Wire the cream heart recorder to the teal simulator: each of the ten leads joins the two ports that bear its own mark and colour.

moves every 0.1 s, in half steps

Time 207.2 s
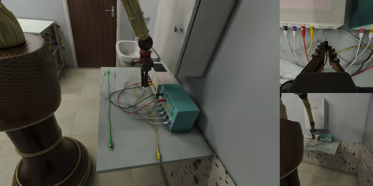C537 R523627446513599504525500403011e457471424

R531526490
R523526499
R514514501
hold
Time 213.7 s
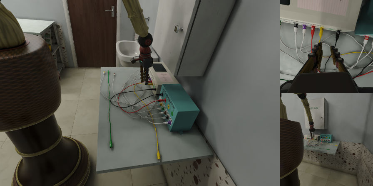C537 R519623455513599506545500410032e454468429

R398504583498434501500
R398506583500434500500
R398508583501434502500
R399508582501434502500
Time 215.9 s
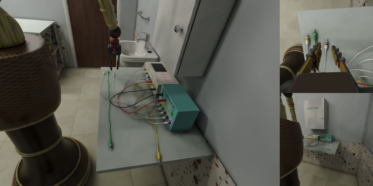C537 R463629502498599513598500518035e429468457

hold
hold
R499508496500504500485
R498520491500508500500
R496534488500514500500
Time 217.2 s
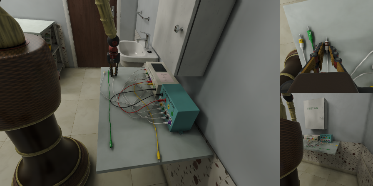C537 R462643500499599513600500506020e431479460

hold
R499502498502500499481
hold
hold
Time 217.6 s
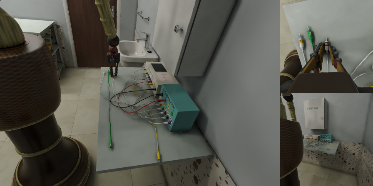C537 R462643500499599513600500506019e431479460

hold
hold
hold
hold
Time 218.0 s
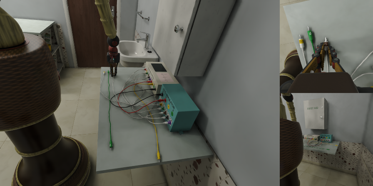C537 R462643500499599513600500506011e431479460

hold
hold
hold
R504476492500502500500
R513450487500508500500
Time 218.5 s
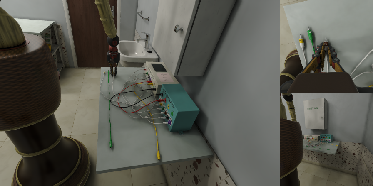C537 R462641500500599513600500505011e431478459

R537422482500528500500
R562416478501550502500
R593430478501574502500
R612452479498588501500
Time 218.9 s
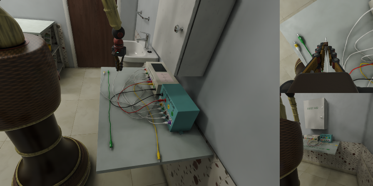C537 R476627496504599514594501467011e434467454

R620476482498596501500
R621488484499596498500
R615496483499594498500
R610498483499588498500
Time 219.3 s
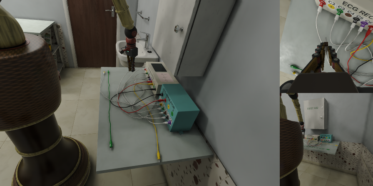C537 R500625493511599507555500416011e442470451

R594504485499574498500
R576512489500556497500
R555518494500534497500
R540524498502518499500
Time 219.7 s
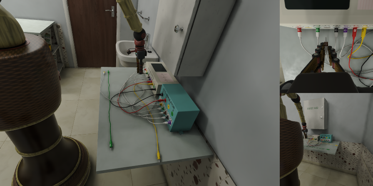C537 R515628492513599503523500403011e448478451

R528524500502508499500
R523522502
R513512500
R504502499500500500500
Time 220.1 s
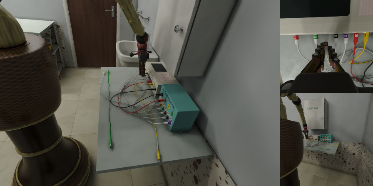C537 R519632492513599503521500402011e451485451

hold
hold
hold
R500498497
R506498498
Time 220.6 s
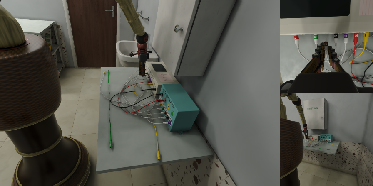C537 R519632493513599503520500402011e451485451

R510496500
R511496501
R508496501
R508496501
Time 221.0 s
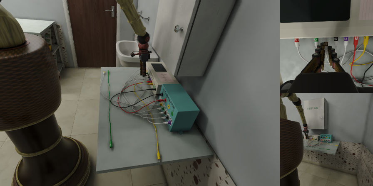C537 R521633493513599502520500402011e452487451

R510494500500500497500
R510494500
R514492501
R518492503
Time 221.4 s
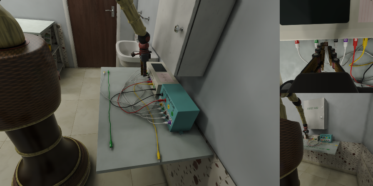C537 R522632493513599502520499402011e452488451

R517492505503500497500
R514492504
R515488506
R518486506503498495500
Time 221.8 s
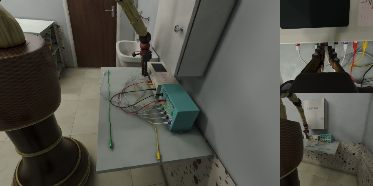C537 R524632493513599502520500402011e453489451

R519486508
hold
hold
hold
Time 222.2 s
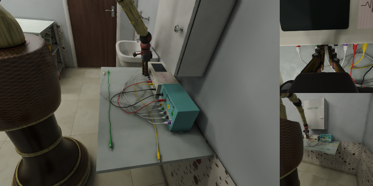C537 R525632494514599503520500402011e453489451

R500494500502500499500
R493498495498500501500
R491500495
hold
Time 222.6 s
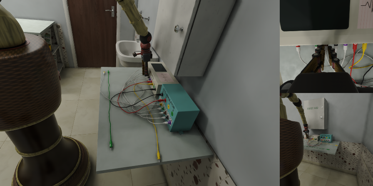C537 R525632494514599502520499402011e453488451

hold
R497494497500500500500
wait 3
R497494497500500500510
R497494497500500500509
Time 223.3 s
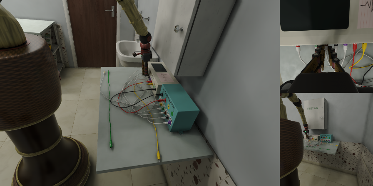C537 R525632494514599502520499402011e453488451

hold
hold
hold
hold
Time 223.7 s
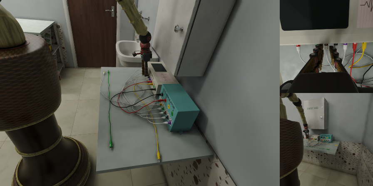C537 R525631494514599502520499402021e452488451

hold
hold
hold
hold
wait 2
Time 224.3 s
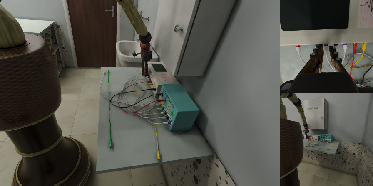C537 R525632494514599502520499402020e453488451

R486476496501498502500
R465456495501492502515
R429448501501472502500
R391464509500450500500
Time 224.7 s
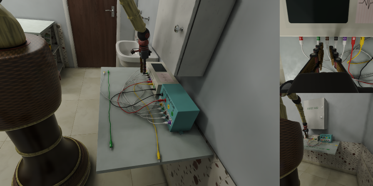C537 R518626494513599504528500404020e449479451

R369484514500436500500
R363496516498432501500
R363506516498430501500
R365510517500428500500
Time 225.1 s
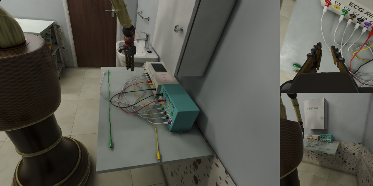C537 R495624497511599508563499422032e439468454

R363510516501428502500
R362508517501430502500
R362510517500430503500
R365510515500430503500
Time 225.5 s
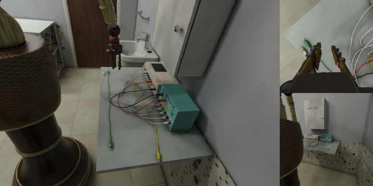C537 R464627501506599513594499467035e428464459

R380508515501438502500
R398506511501448502500
R427504508501462502500
R451502506501474502500
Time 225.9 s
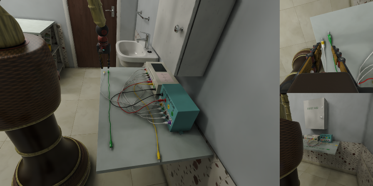C537 R443629503501599514600499504035e417464461

R476500502501486502500
hold
hold
hold
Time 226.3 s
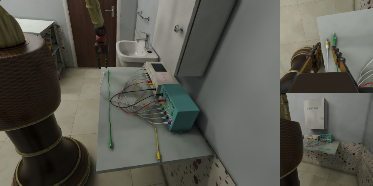C537 R440629504499599514600499510035e416464461

hold
R499512496500500500485
R501530492
R501546489
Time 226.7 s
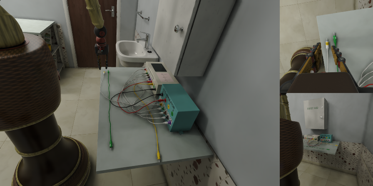C537 R440631504499599514600500510035e417467462

R504546492
R501540492
R501532494
R499522496
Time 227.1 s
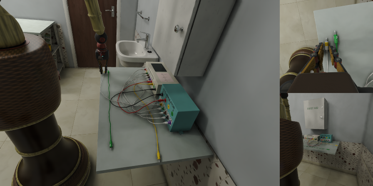C537 R441641503499599514600500510020e418475463

R499516496
hold
R500504497
R500504497500498500480
